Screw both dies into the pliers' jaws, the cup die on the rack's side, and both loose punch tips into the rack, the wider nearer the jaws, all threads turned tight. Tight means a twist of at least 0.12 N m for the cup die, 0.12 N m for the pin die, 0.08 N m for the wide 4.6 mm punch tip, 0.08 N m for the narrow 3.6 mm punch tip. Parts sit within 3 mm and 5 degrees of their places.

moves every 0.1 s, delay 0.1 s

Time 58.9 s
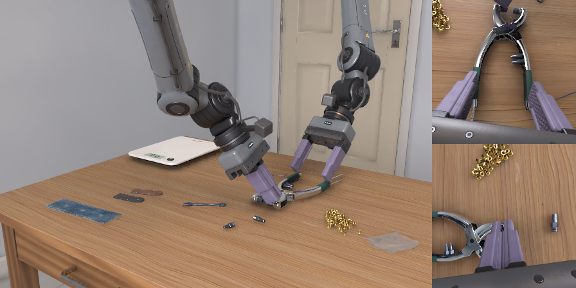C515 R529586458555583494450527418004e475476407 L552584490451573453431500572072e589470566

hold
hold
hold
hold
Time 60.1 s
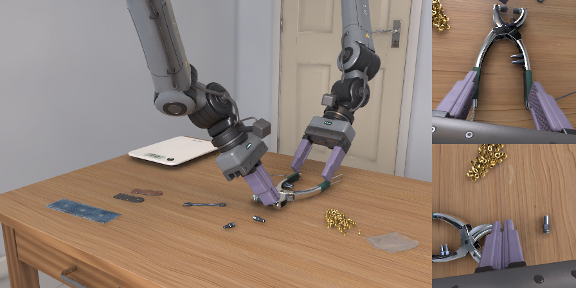C515 R529585457554584493450526417004e475475406 L552584490451573453431500572072e589470566

R500506505
R496507497
R493507491
R491508488
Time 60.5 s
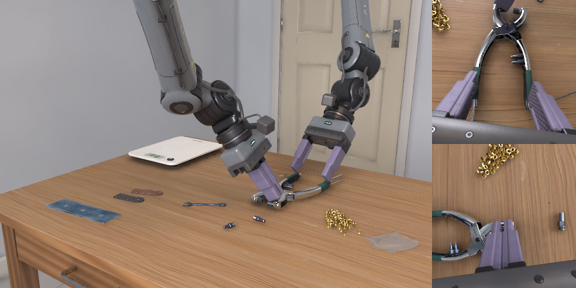C515 R530585460555583493450526417003e476477408 L552584490451573453431500572072e589470566

R490508486
R491505486
R496499494
R505494507
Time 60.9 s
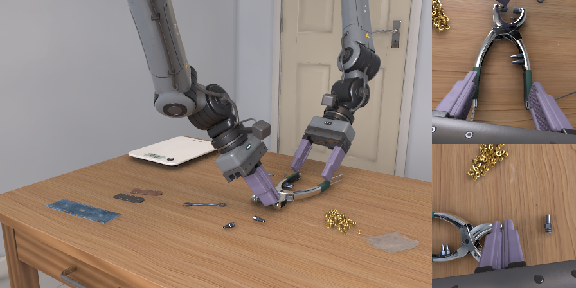C515 R528586456555583494450526417004e475475406 L552584490451573453431500572072e589470566

R508495515
R505500513
R499506506
R495507497
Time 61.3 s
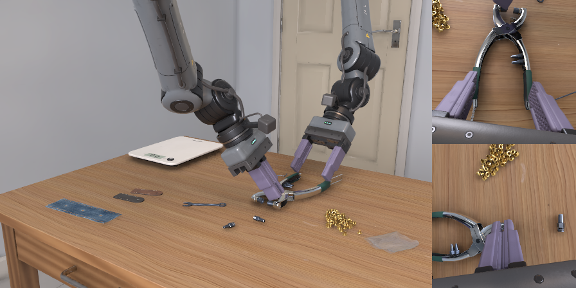C515 R531585460555584493450526417004e476477407 L552584490451573453431500572072e589470566

R492507492
R489508488
R488508485499500501495
R489505485
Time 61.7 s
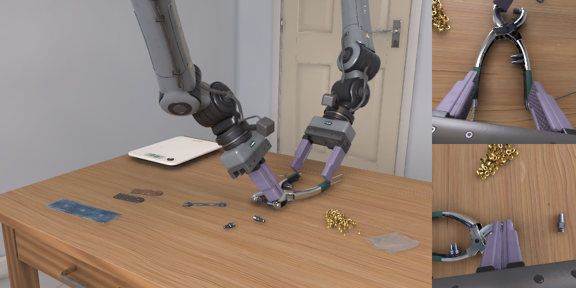C515 R530585459556583495451528418002e475476407 L552584490450573452431500572072e589470566

R493501491
R502496504499500501500
R505495510
R503497508
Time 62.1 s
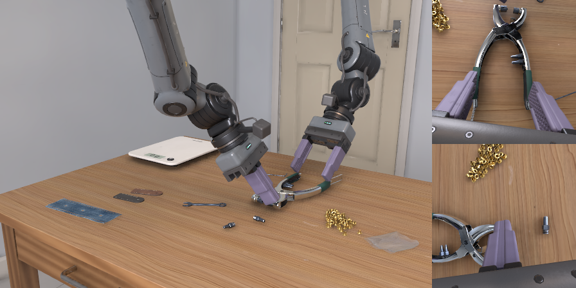C515 R528585456555584493450526417000e475475406 L552584490451573453431500572072e589470566

R500500503
R498506503
R497510504
R496508502
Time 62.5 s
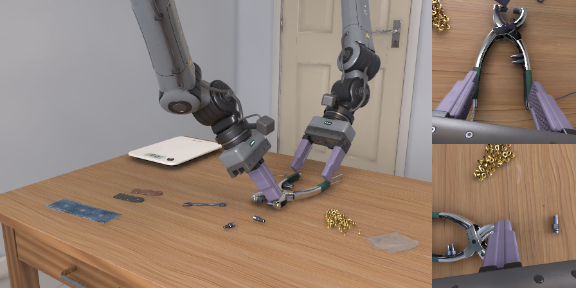C515 R530586458554584493450526417000e475476407 L552584490451573453431500572072e589470566

R494509499
R493510497
R492510495
hold
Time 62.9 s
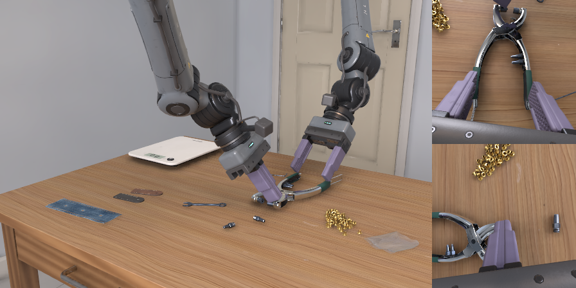C515 R530586458556583494450527418000e475476408 L552584490451573453431500572072e589470566

hold
R494506497
R497503499
R498500501e505499499
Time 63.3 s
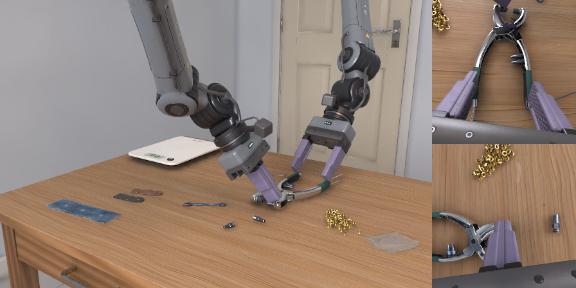C515 R530586458556583494450527418000e475476407 L552584490450573453431500572072e589470566

R499497501
R499495501498500502500
R499496500496500503500
R499500499495500503500
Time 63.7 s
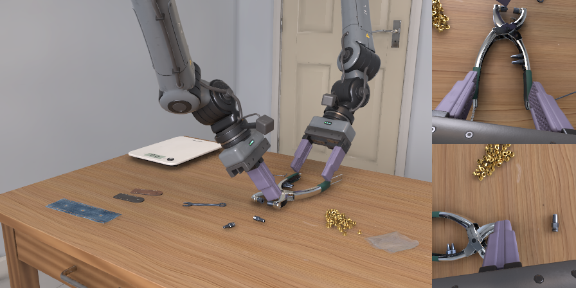C515 R529584458554584492450524417000e476476406 L552584490451573453431500572072e589470566

R499503499495500502500
R498506501
R497508502499501501500
R497508501
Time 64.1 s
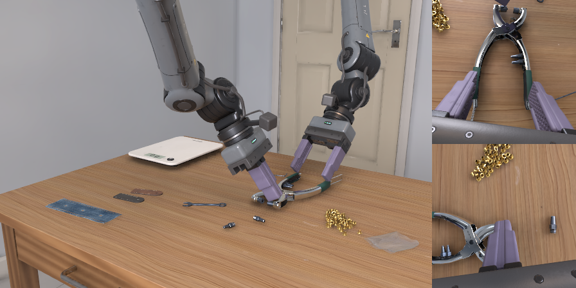C515 R530585458551585487449518416000e477477408 L552584490451573453431500572072e589470566

R496508501
R495510500
R494512498500499501500
R489513489
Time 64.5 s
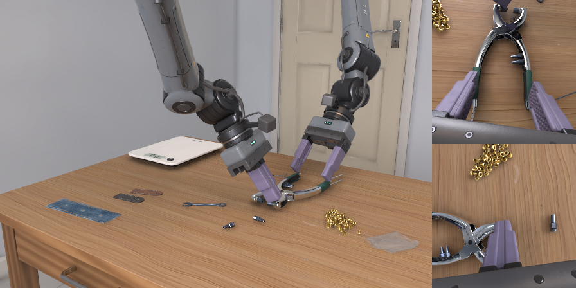C515 R529586458551585486448518416000e477477409 L552584490451573453431500572072e589470566

R484512479
R484505476
R490496484
R501490500
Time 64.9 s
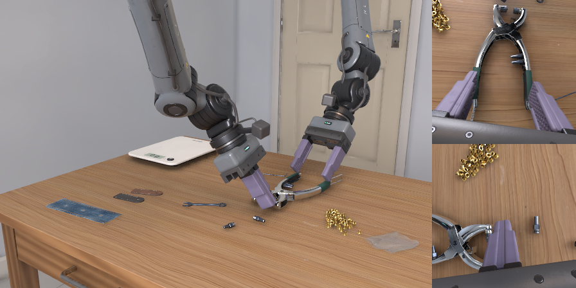C515 R525587452551585487449518416000e474475406 L552584490451573453431500572072e589470566

hold
hold
hold
hold
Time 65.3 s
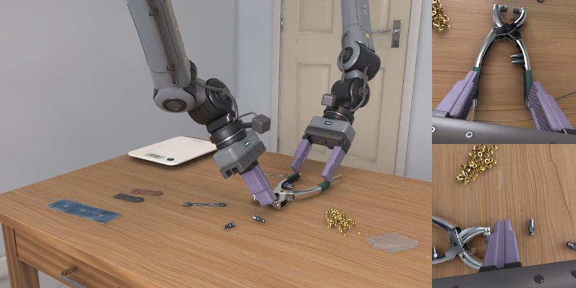C515 R526585452551585487449517416000e474474404 L552584490451573453431500572072e589470566

hold
R498501500
R497501501
R497501501
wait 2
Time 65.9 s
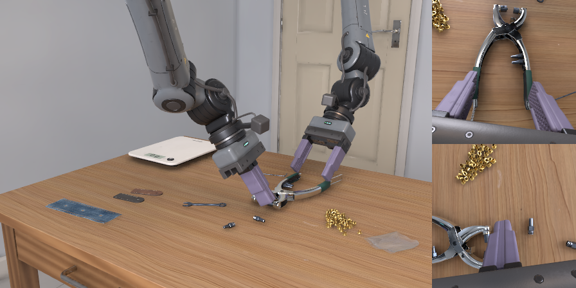C515 R525585452551585487449517416000e474474405 L552584490451573453431500572072e589470566

R502499506
R506497512
R508500514
R507504513
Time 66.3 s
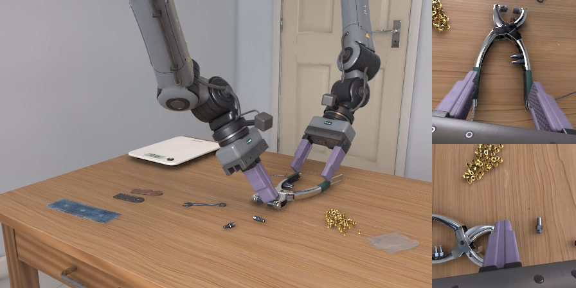C515 R528584455551585487449517416000e475475406 L552584490451573453431500572072e589470566

R503506509
R499507504
R497507501
R496509500
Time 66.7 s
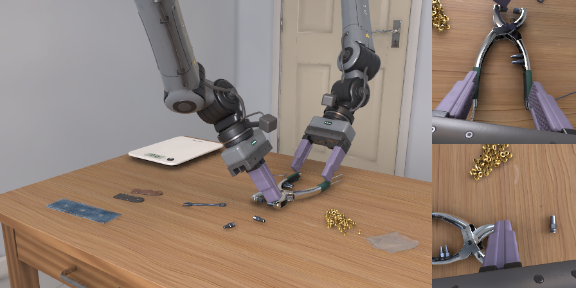C515 R530586458551585487449517416000e477477409 L552584490451573453431500572072e589470566

R495511500
R494512498
R490512491
R486511483
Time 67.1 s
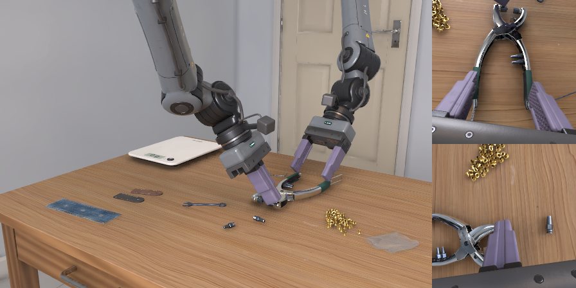C515 R529586457552585487449518416000e476477409 L552584490451573453431500572072e589470566

R486503481e497493489
R488496481
R498493495
R501496502
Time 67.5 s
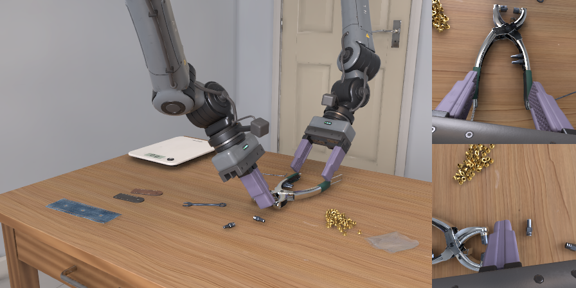C515 R526585451551585487449518416000e475475405 L552584490451573453431500572072e589470567

hold
hold
R502499506
R505498513
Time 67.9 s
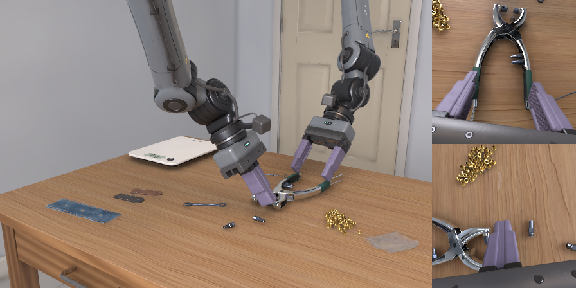C515 R526585452551585487449517416000e475474404 L552584490451573453431500572072e589470566

R506500516
R505504514
R502506509
R499507504
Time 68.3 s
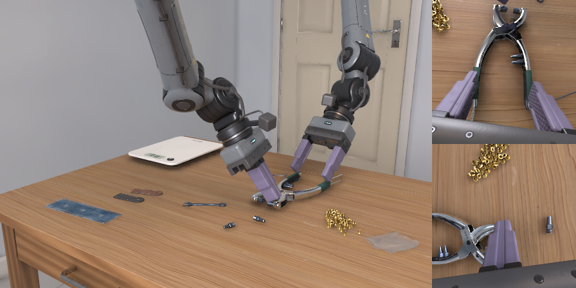C515 R529585458551585487449517416000e477477408 L552584490451573453431500572072e589470566

R497507501
R496509501
R495510500
R494512498
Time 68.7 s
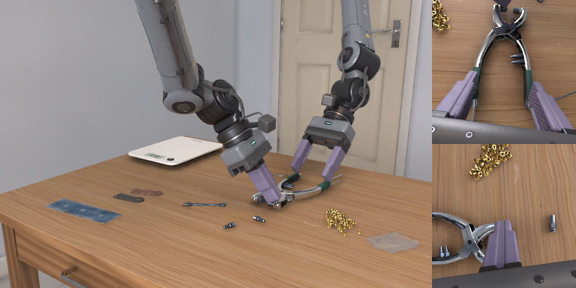C515 R529586458551585487449518416000e477477409 L552584490451573453431500572072e589470566

R488513489
R483512479
R484506477
R491496484
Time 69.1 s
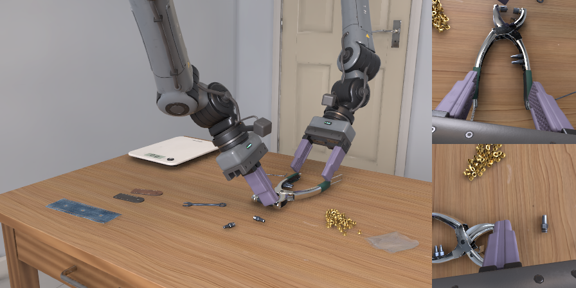C515 R526587453551585487449518416000e475476407 L552584490450573452431500572072e589470566

R502490499
R500496501
hold
hold
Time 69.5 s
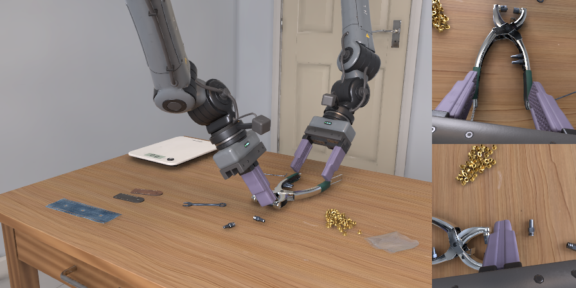C515 R526585452551585487449517416000e474474404 L552584490451573453431500572072e589470566

R501499505494500500514
R503497510487500500500
R504498514485500500500
R504500512485500500500
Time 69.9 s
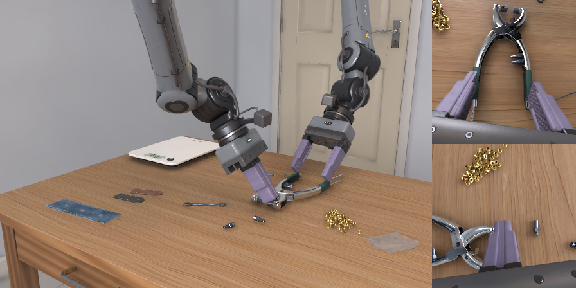C515 R527584454551583476449507414000e477477409 L552584490451573453431500572072e589470566

R504501512485500500500
R504502512486501500500
R502505507491501500500e504511528
R499507502e494506514
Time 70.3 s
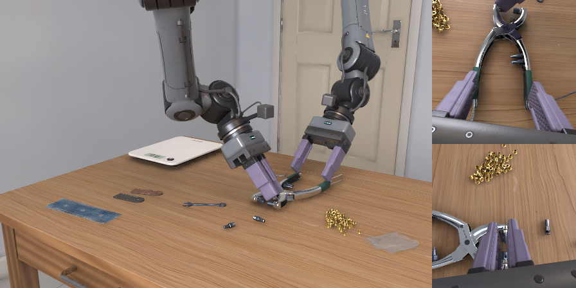C515 R530585459550576460449489415014e484485424 L552584490451573453431500572072e589470566

R497507498
R498506499500500500486
hold
hold
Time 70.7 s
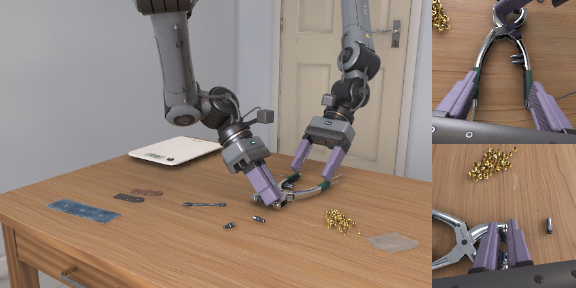C515 R530587459550576458448487415014e482486428 L552584490451573453431500572072e589470566

hold
hold
hold
R498502500501500500500
R498501500506500497500
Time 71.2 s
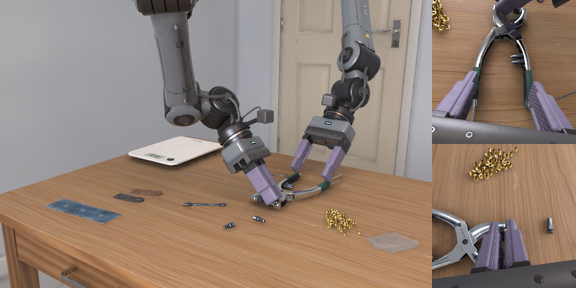C515 R530587459550576458448488415010e482487428 L552584490451573453431500572072e589470566

R498501500512500494500
R498501499516500491500
R498501499519500489500
R498501499520500489500
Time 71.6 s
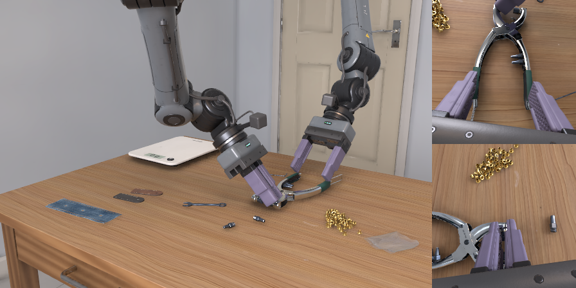C515 R529587459559576473448509415010e478485422 L552584490451573453431500572072e589470566

R498501500519500490510
R498501500512500494505
R498500500504501498500
hold
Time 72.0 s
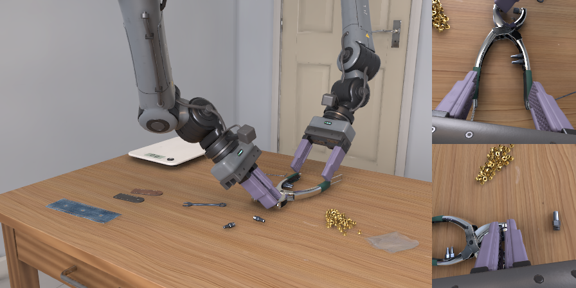C515 R529587458568572489452534419010e474482416 L552584490451573453431500572072e589470566

hold
hold
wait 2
R498498500498500501500
R498496500495500503500
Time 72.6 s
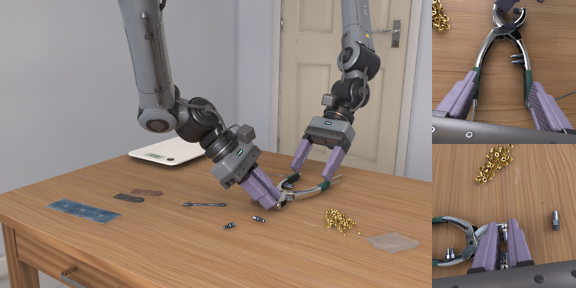C515 R529587458568572488451534420015e473482416 L552584490451573453431500572072e589470566

R498494500494500504500
R498492499495500503533
R498490498497500502500 L499514507
R498488497 L499513506
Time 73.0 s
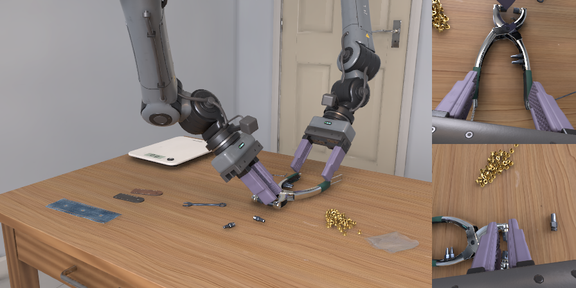C515 R529584458565574483449525418015e474481415 L552584490451573453431500572072e589470566

R496485492500501506500e503488480 L500511505
R493483486502503512500 L500510505
R492487480502505517500 L501509504
R489493479502506521500 L501508504
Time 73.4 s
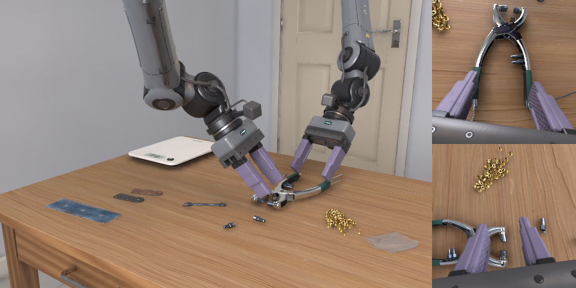C515 R527578454557580482445520419048e474476407 L552584490451573453431500572072e589470566

R490498480502506522500e479482481 L502507503
R491503480502506520500e475491493
R491508484501504515500
R495511490501502508500
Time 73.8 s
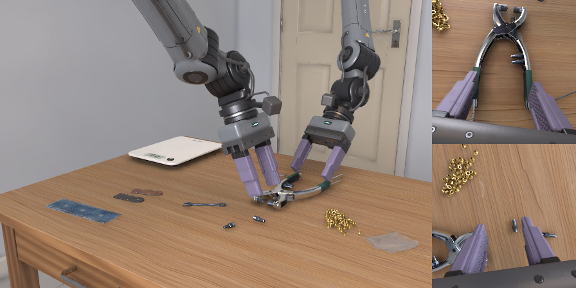C515 R523576445528594481434504425048e466468398 L552584490451574453431500572072e589470566

R497509496
R499505500500500501500
R500502501500500501500
hold
